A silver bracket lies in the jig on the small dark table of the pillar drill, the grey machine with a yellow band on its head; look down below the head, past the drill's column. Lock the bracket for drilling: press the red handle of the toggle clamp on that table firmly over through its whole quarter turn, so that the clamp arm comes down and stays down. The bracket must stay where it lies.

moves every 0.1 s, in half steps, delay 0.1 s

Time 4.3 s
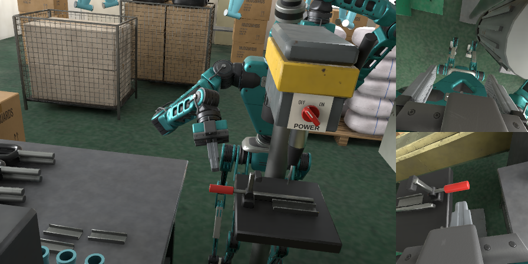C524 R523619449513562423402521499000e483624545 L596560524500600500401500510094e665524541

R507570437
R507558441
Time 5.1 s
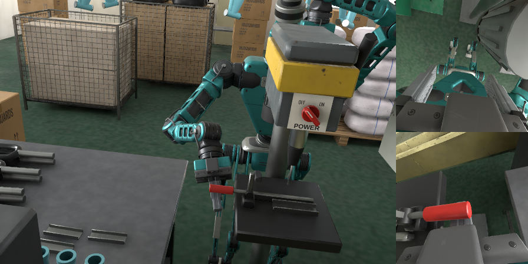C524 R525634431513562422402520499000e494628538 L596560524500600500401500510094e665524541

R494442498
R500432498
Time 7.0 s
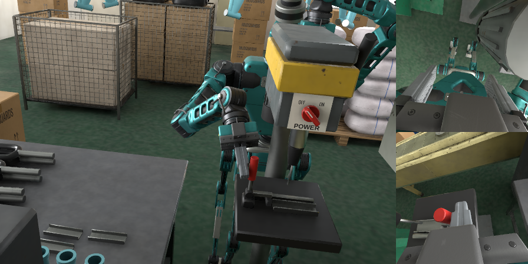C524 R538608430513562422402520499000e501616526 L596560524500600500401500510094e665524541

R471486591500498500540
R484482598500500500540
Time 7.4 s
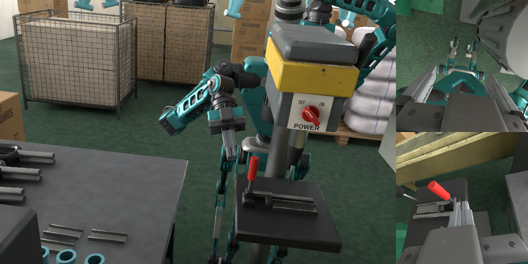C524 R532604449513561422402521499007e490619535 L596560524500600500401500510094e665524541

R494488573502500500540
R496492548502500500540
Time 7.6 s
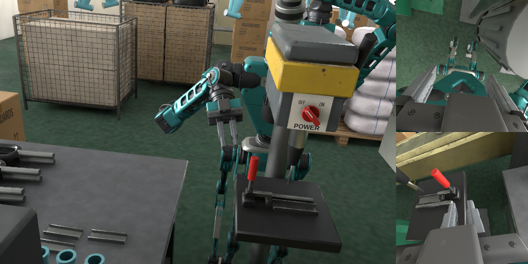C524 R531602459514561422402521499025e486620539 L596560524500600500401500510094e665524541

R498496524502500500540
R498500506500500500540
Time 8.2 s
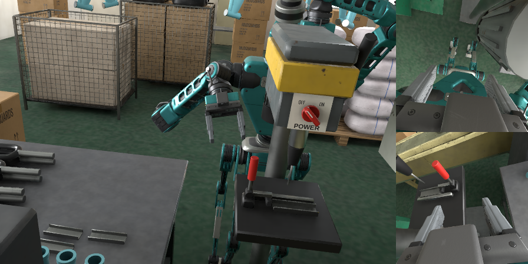C524 R531601466514561422402521499079e484620542 L596560524500600500401500510094e665524541

R500500498
hold
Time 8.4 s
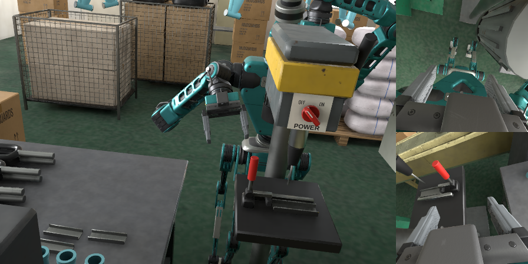C524 R531601466514561422402521499094e484620542 L596560524500600500401500510094e665524541

hold
R502500500
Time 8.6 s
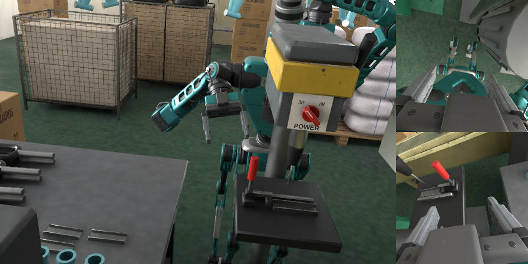C524 R531601465514561422402521499094e484620542 L596560524500600500401500510094e665524541

hold
hold
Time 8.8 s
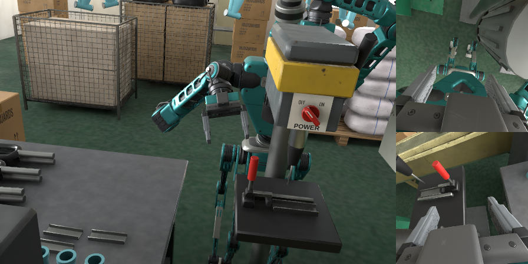C524 R531601465514561422402521499094e484620541 L596560524500600500401500510094e665524541

hold
hold
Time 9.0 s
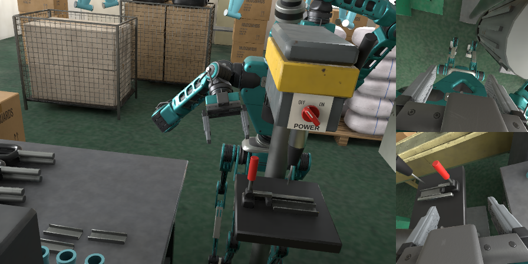C524 R531601465514561422402521499094e484620541 L596560524500600500401500510094e665524541

hold
hold
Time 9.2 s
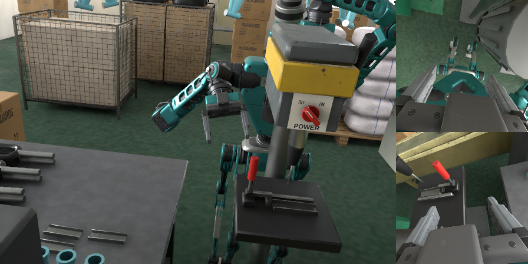C524 R531601465514561422402521499094e484620541 L596560524500600500401500510094e665524541

hold
hold
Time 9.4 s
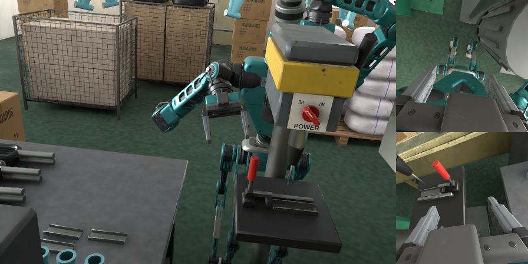C524 R531601465514561422402521499094e484620541 L596560524500600500401500510094e665524541

hold
hold
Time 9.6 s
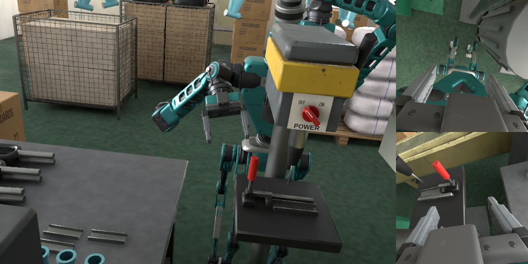C524 R531601465514561422402521499094e484620541 L596560524500600500401500510094e665524541

done
